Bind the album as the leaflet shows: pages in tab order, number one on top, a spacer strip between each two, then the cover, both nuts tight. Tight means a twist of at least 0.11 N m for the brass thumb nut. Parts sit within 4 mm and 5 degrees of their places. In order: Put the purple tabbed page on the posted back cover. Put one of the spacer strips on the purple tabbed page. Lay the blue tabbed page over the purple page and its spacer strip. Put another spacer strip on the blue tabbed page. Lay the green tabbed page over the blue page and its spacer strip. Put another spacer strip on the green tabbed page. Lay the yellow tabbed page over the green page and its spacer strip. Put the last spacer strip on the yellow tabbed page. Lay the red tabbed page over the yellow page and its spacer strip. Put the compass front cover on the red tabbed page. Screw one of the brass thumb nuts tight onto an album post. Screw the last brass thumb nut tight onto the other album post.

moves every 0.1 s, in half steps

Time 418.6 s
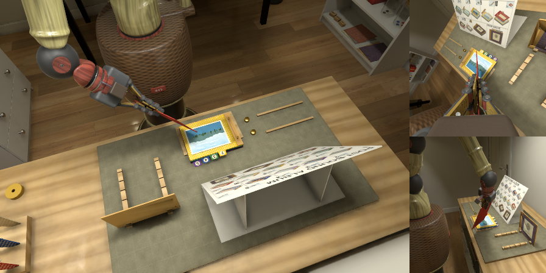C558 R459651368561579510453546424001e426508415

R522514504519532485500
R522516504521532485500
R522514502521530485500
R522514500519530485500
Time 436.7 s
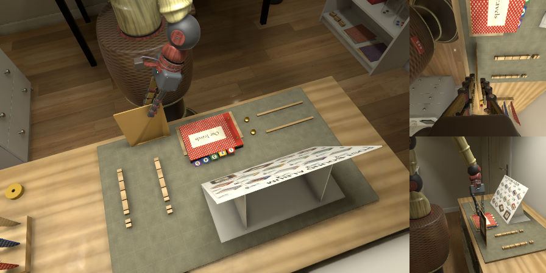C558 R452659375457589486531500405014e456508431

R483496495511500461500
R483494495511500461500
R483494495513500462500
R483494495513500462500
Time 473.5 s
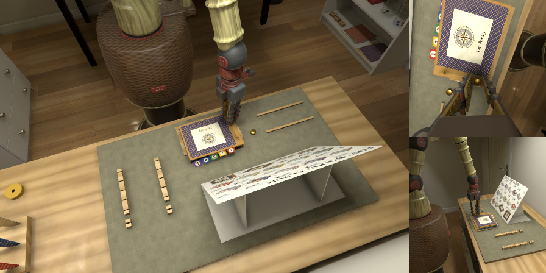C558 R515692391500600500435500576027e485527420

R498498502500390502500
R498496502500388500500
R498496502500388500500
R498496502498388500500
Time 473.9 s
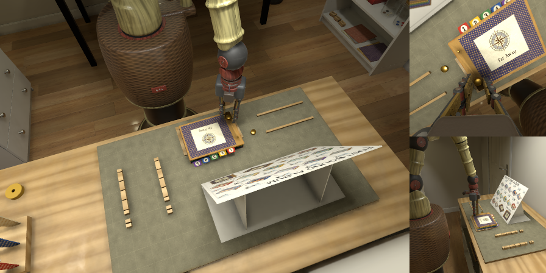C558 R515692391500600500400500510027e485527420

R498498502498388500500
R498496502500388500500
R498496500500390502500
R498496500500390502500
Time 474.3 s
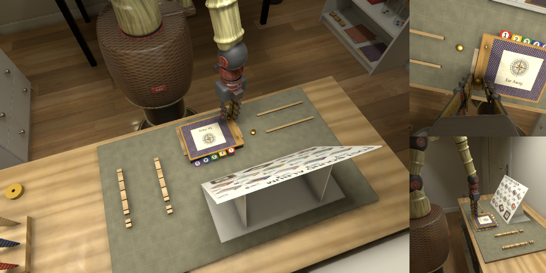C558 R515692391500600500422500438027e485527420

R498498502498388500500
R498498502498388500500
R496496501498388500500
R498496502500388502500
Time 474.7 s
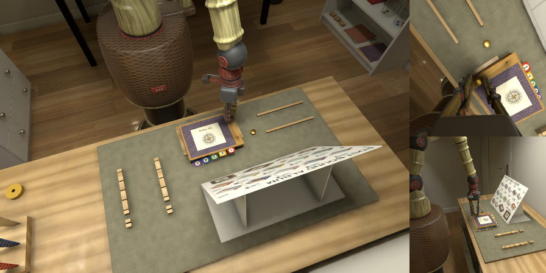C558 R515692391500600499487500401027e485527421

R498496502500390502500
R498498502500390500500
R498496500500388500500
R498496502498388500500
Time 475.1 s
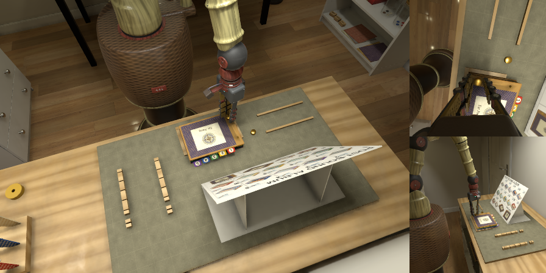C558 R515692391500600500560500420027e485527420

R498496500498388500500
R498498502498388500500
R498496502500388502500
R498496502500390502500
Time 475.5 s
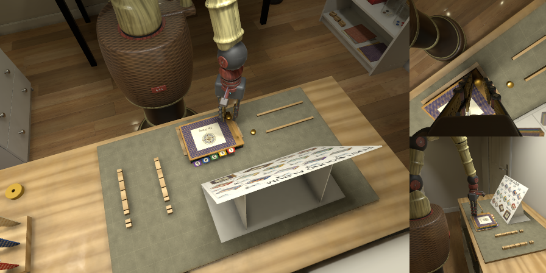C558 R515692391500600500599500484027e485527421

R500496500500390500500
R498498500498400500500
R498496502498420500500
R497496504500448500500
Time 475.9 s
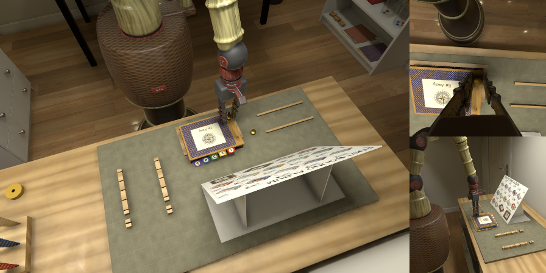C558 R515692391500600499589500545027e485527421

R498496502500476500500
hold
hold
R498496502500500500472
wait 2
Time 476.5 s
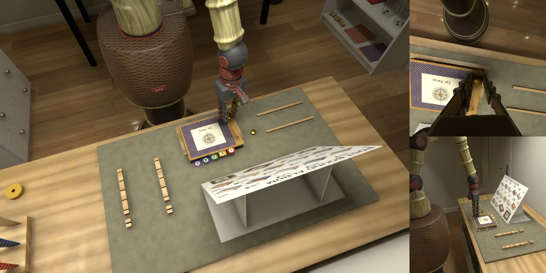C558 R515692391500600500586500550027e485527421

hold
hold
hold
hold
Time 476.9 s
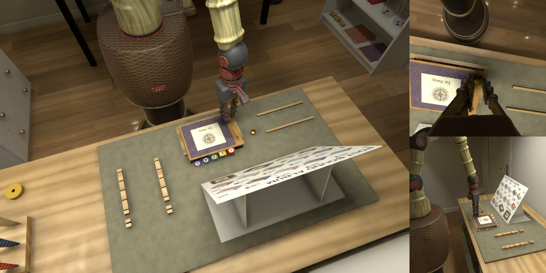C558 R515692391500600500586500550018e485527421

hold
hold
hold
hold
hold
